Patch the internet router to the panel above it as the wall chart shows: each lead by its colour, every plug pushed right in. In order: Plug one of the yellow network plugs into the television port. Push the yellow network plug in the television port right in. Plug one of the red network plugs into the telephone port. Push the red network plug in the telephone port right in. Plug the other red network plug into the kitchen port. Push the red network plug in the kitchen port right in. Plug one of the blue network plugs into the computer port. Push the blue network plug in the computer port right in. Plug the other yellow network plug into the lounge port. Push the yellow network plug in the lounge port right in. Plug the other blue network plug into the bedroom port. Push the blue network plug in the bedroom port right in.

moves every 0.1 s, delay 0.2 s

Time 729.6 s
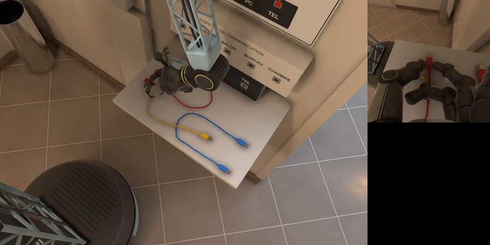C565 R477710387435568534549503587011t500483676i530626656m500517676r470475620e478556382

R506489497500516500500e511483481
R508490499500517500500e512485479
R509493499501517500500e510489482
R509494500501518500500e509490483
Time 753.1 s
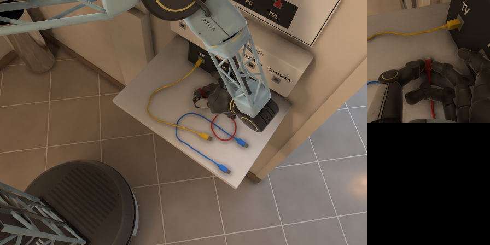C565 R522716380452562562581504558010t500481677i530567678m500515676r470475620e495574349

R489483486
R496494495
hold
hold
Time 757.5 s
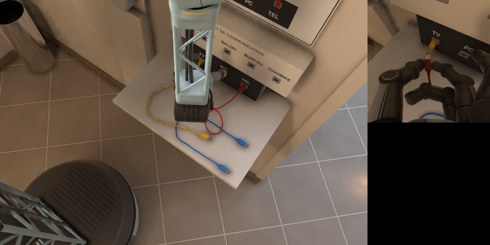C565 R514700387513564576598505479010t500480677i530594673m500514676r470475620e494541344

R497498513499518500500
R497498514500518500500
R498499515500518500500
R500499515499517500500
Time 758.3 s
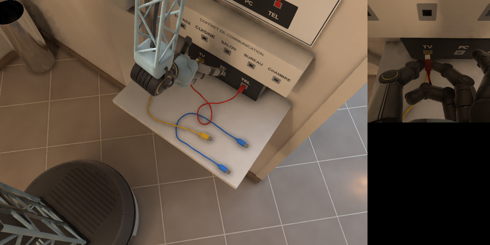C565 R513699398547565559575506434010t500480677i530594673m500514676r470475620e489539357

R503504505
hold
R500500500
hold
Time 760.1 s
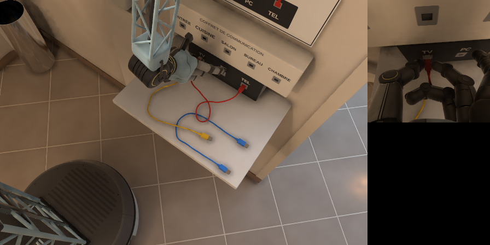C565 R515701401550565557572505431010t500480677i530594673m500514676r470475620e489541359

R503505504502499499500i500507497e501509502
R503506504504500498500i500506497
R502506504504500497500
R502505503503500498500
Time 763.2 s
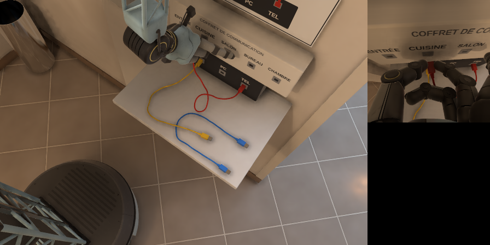C565 R516678402550566555572503431010t500487676i530613664m500520677r470475620e480517358

hold
hold
hold
hold
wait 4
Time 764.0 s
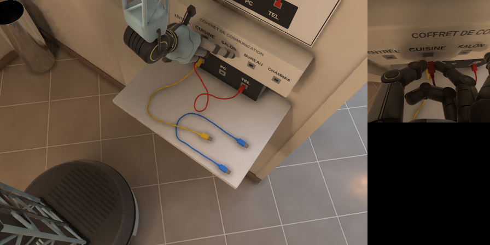C565 R516678402550566555572503431010t500487676i530613664m500520677r470475620e480516358

hold
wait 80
R497502502500505497500
R495503503500509494500
R496502504500507495500
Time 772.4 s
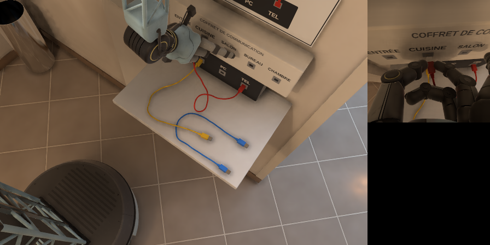C565 R516678402553566554570502429010t500487676i530613664m500520677r470475620e480517360

R500501503
hold
hold
hold
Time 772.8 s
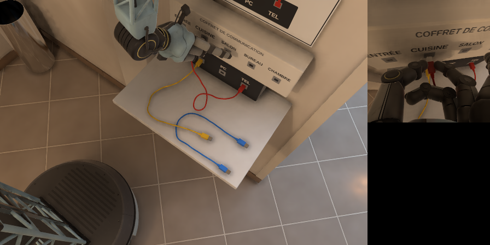C565 R516679403558563551566499425010t500487676i530613664m500520677r470475620e478519365

hold
hold
hold
hold
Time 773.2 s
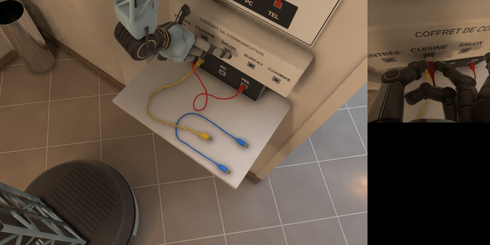C565 R516679403559563551566499425010t500487676i530613664m500520677r470475620e478519365

hold
hold
hold
hold
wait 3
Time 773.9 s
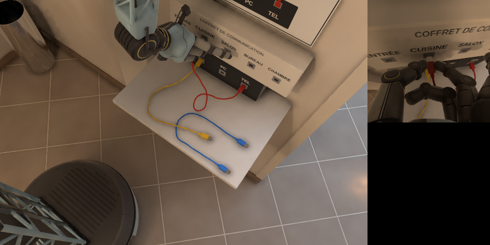C565 R516679403559563551566499425010t500487676i530613664m500520677r470475620e478519365

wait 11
R500499500
R501498501501501500500
hold
R501500502
R502501503
R502502503
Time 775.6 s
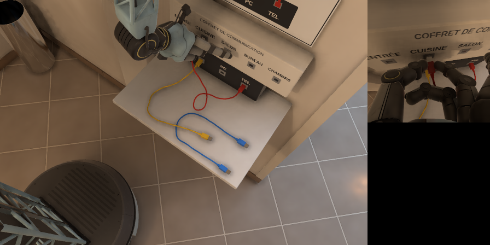C565 R516678404559563551565500424010t500487676i530613664m500520677r470475620e478519365

R502501502
R502500503
R503499505
R505499506
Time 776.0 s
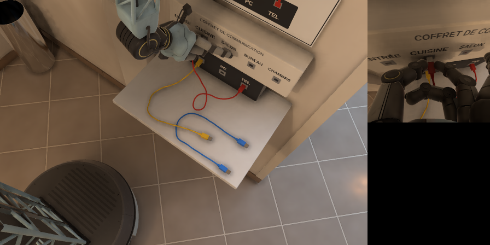C565 R517679405559563551565500424010t500487675i530613664m500521677r470475620e478520365

hold
R505499505501500499500t500506498i500501500
hold
Ri500502500
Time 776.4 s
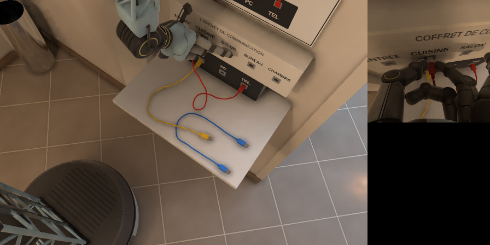C565 R516679405559563551566500424009t500488675i530614664m500521677r470475620e478520365

Ri500503499
R506499506i500504498
Rt500503499i500505496
Rt500504499i500506496
R506499507i500505496
Ri500504497
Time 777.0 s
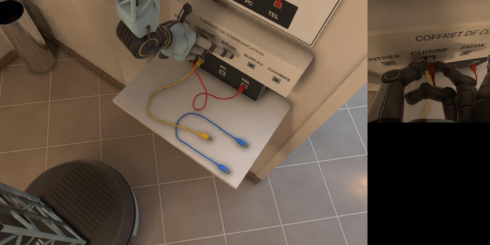C565 R517679405559563551566500425010t500488675i530621660m500521677r470475620e478520365

Ri500503497
Rt500502499
R507499507
R507499508
R508499509
R509499510
Rt500501500
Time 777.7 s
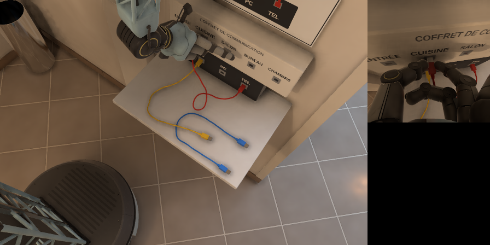C565 R517679405558563551566500425009t500488674i530626656m500521677r470475620e478520365

R510499511
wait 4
R511498511
R512498512
hold
hold
hold
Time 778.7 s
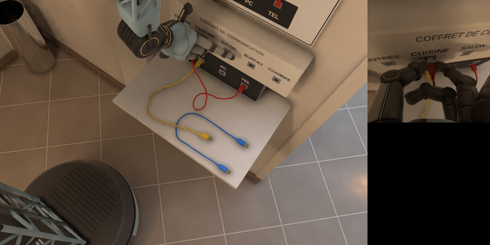C565 R517679405558564551566500425009t500488673i530626656m500521677r470475620e478520365

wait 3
R513498513
hold
R514498513
hold
hold
R504498501
R496498492e501502500
R494500492t500501499
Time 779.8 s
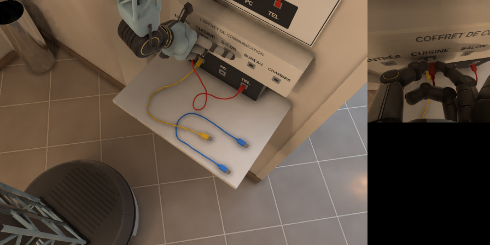C565 R517679405558563551566500425010t500487674i530626655m500521677r470475620e478519365

R496500496t500504498m500490497
Rm500491497
hold
hold
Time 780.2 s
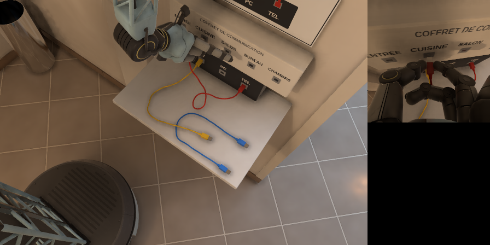C565 R515679403559562551566500424010t500485675i530626655m500518677r470475620e478520365

hold
Rt500504498
hold
hold
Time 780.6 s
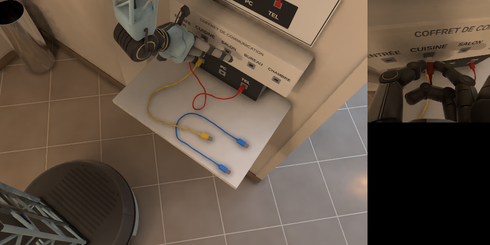C565 R515679403559562551565500424010t500485675i530626655m500518677r470475620e478520365

hold
hold
hold
hold
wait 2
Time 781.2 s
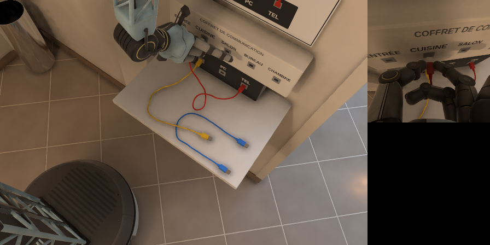C565 R515679403559562551565500424010t500484674i530626655m500518677r470475620e478520365

hold
hold
hold
hold
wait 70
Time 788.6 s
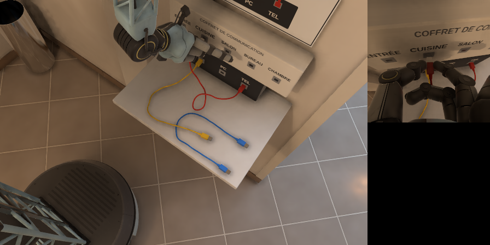C565 R515679403559562551565500424010t500484674i530626655m500518677r470475620e478520365

hold
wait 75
R501499500497497504500
R502498500493494507500
R503497500491493508500
